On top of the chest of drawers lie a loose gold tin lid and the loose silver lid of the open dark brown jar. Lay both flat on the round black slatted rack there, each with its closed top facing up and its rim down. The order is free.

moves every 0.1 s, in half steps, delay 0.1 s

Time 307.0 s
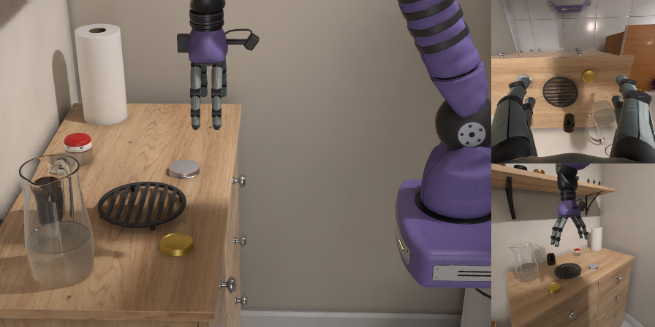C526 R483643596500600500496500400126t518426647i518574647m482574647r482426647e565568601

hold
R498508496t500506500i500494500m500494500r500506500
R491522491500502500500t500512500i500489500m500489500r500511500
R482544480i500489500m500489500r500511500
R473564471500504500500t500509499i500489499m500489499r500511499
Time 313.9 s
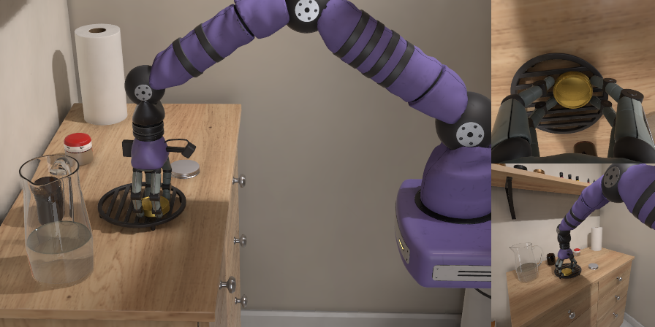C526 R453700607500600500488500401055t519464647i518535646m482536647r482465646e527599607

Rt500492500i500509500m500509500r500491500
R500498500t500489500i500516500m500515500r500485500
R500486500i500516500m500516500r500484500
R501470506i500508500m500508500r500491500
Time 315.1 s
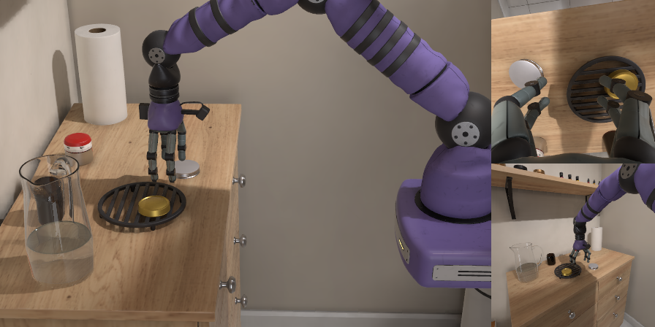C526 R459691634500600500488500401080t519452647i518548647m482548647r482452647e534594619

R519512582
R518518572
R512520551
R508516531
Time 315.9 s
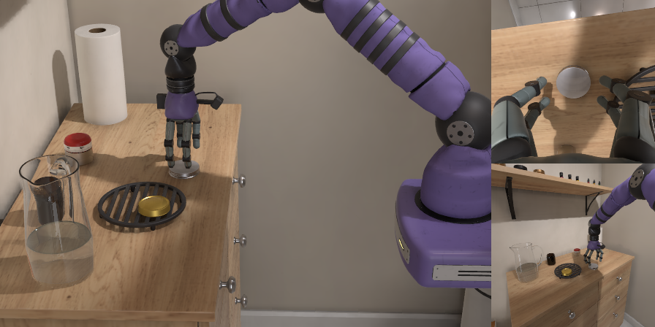C526 R464696656500600500488500401080t519452647i518548647m482548647r482452647e535597630

hold
R498516500
R498534500
R500536500
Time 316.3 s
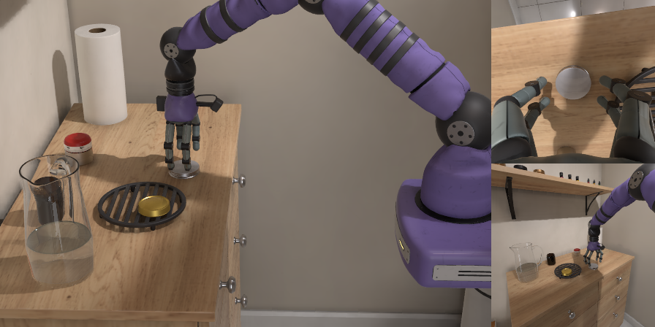C526 R464698656500600500488500401080t519452647i518548647m482548647r482452647e535598631

R500526498
R500516500
R500512500
hold
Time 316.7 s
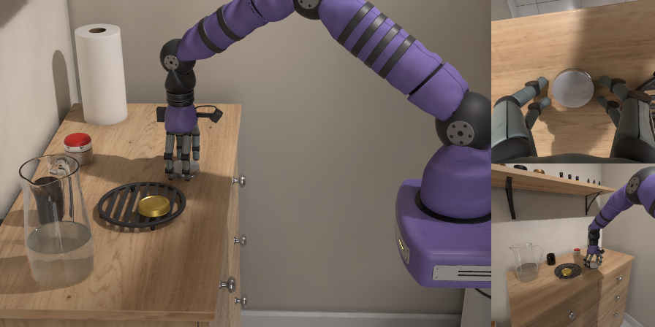C526 R464704656500600500488500401080t519452647i518548647m482548647r482452647e533601632

hold
hold
Rt500505500i500494500m500495500r500506500
Rt500510500i500489500m500489500r500511500
Rt500510500i500488500m500488500r500512500
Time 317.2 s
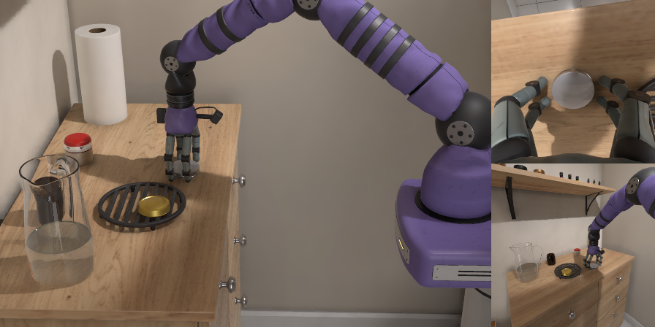C526 R464704656500600500488500401075t519455647i518546647m482546647r482455647e533601632

Rt500510500i500488500m500488500r500512500
Rt500504500i500497500m500497500r500503500
Rt500504499i500494499m500494499r500506499
Rt500509498i500486497m500487497r500513497
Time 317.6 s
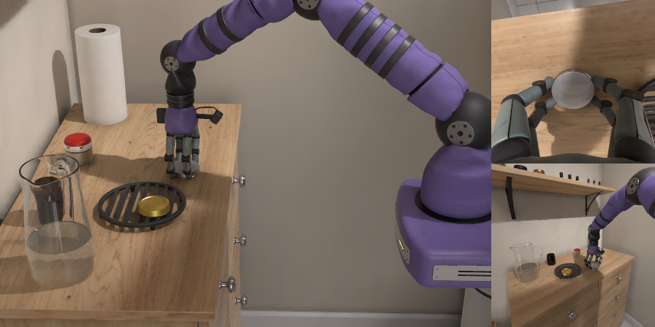C526 R464704656500600500488500401057t519464647i518536647m482536647r482464647e533601632

Rt500514497i500479495m500479495r500521495
R502490500500502500500
R502474500500506500500
R492458487500512500500i500482496m500482496r500518496
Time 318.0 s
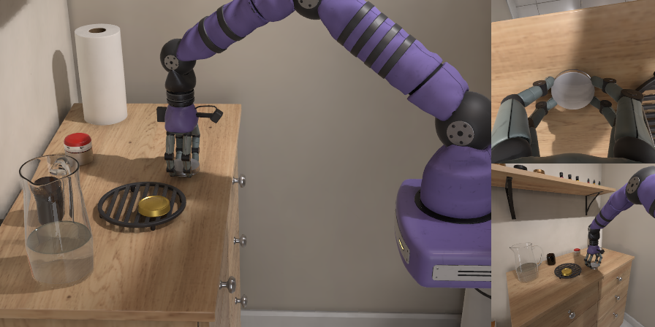C526 R464701656500600500486500401052t519465646i518534646m482534646r482466646e533600631

R476446464500516500500
R460454444500518500500
R450476429500518498500
R443494420500518498500
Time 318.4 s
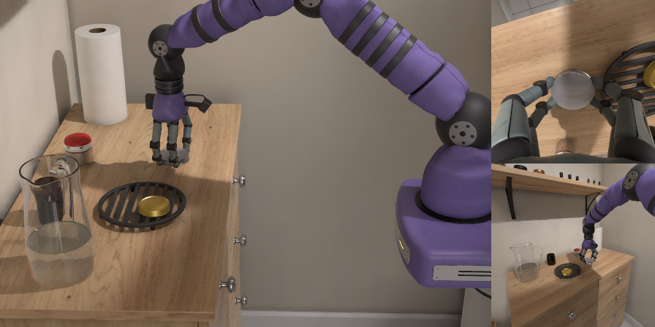C526 R457693647500600500474500403052t519466646i518534646m482533646r482466646e532598626

R440500416500518500500
R445502420500516502500
R448502427500516502500
R457502440500516500500
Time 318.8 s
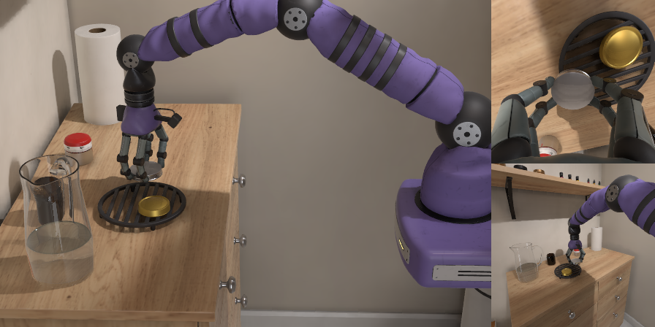C526 R445693629500600500462500408052t519466646i518534646m482533646r482466646e524606616

R473502459500512500500
R485500477500506500500
hold
hold
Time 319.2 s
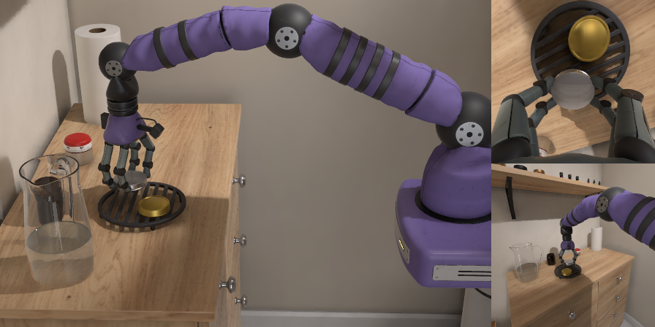C526 R439693621500600500455501411052t519466646i518534646m482533646r482466646e519613611

hold
hold
R500516500
R498530500
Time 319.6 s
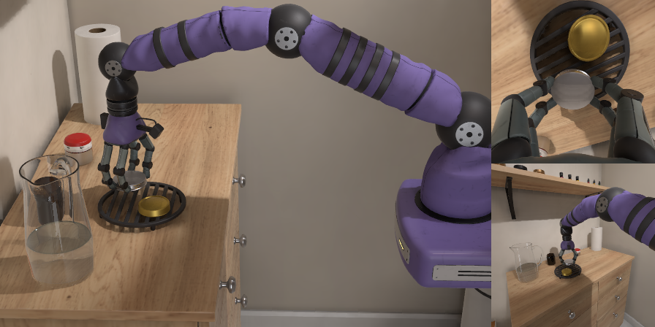C526 R439694621500600500455500411052t519466646i518534646m482533646r482466646e519613611

R498532500
R498522500
R500512500
R500506500
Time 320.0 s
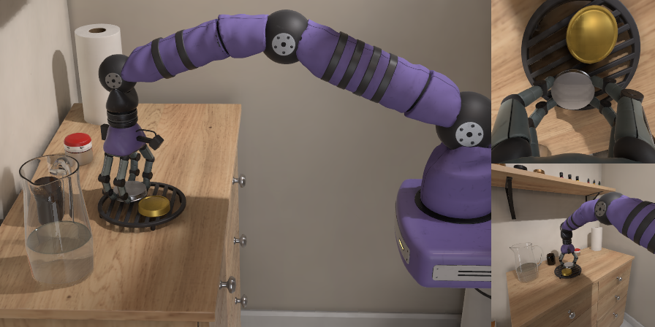C526 R438700621500600500455500411052t519466646i518534646m482533646r482466646e518616611

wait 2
R500502500t500506499i500491499m500491499r500510499
Rt500499500i500499500m500499500r500501500
Ri500501500m500501500r500499500
R500504500t500499500i500502500m500502500r500498500
Rt500498500i500502500m500502500r500498500
Rt500497500i500503500m500503500r500497500
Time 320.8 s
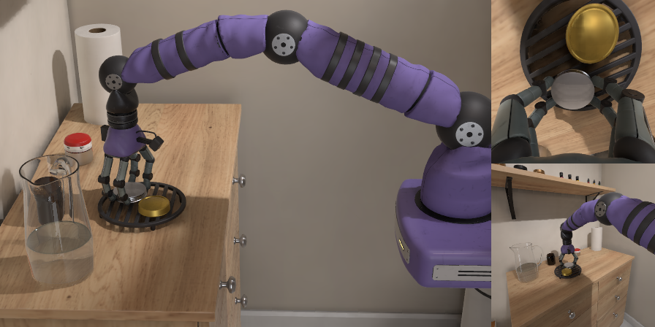C526 R438700621500600500455500411055t519464646i518535646m482535646r482465646e518616611

Rt500491500i500510500m500510500r500490500
R502500500t499487500i500518500m500518500r500483500
R502488500t499484500i500526499m500526499r500475499
R502468500t499486500i500527498m500527498r500475498
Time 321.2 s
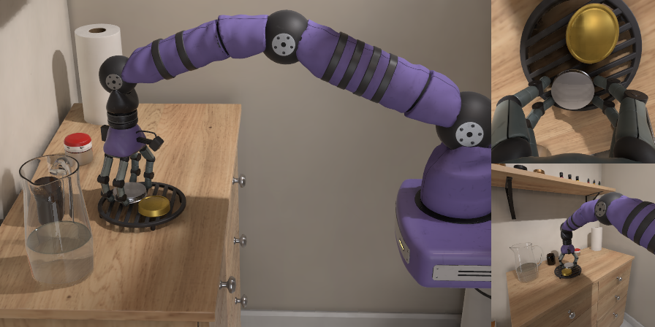C526 R439700621500600500455500411078t519453646i518547646m482547646r482453646e518615611

R512440499i500511500m500512500r500489500
R528422497i500500501m500500501r500499501
R550424494t500498500i500494501r500505501
R566436493m500495501
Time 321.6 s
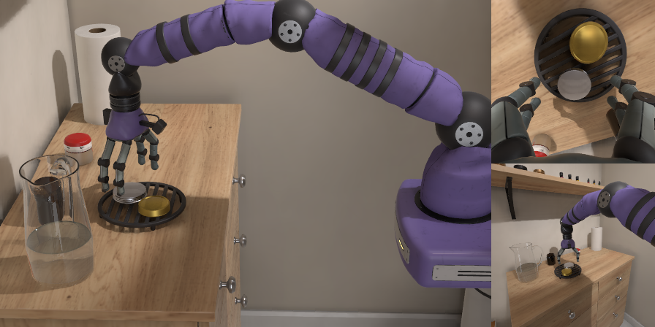C526 R443686620500600500455500411105t518442647i518562646m482563646r482438646e525603611

R574446492
R570456492
R552470494
R532482494
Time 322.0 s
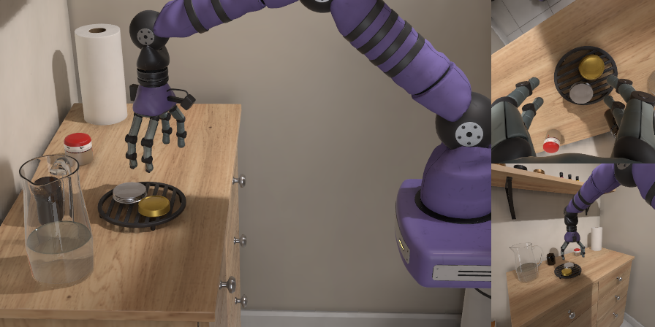C526 R457676619500600500455500411103t518441646i518559646m482559647r482441646e536589609

R514492496
hold
hold
hold
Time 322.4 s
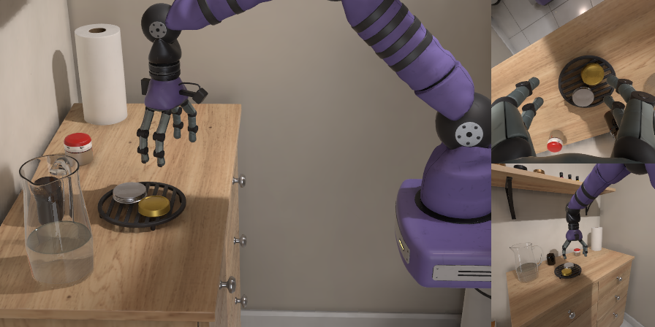C526 R461674618500600500455500411103t518441646i518559646m482559647r482441646e539586609

hold
hold
hold
hold
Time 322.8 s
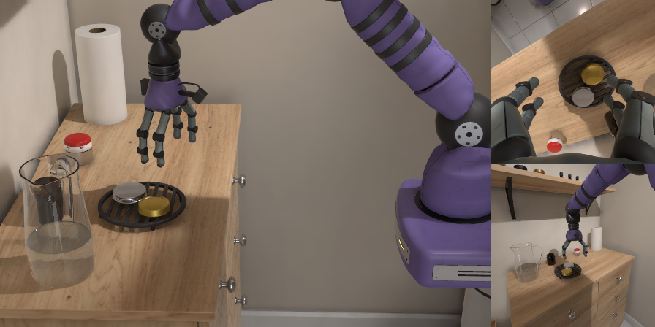C526 R461674618500600500455500411103t518441646i518559646m482559647r482441646e539586609

hold
hold
hold
hold
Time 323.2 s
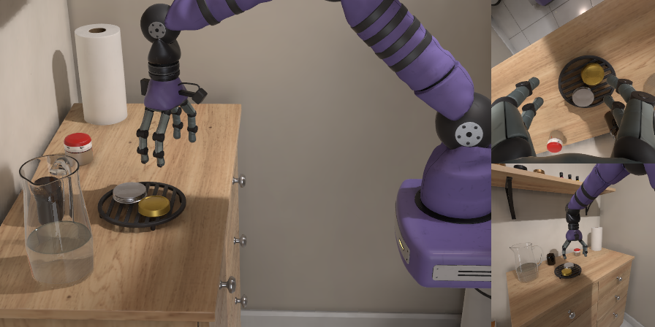C526 R461674618500600500455500411103t518441646i518559646m482559647r482441646e539586609

hold
hold
hold
hold
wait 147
done
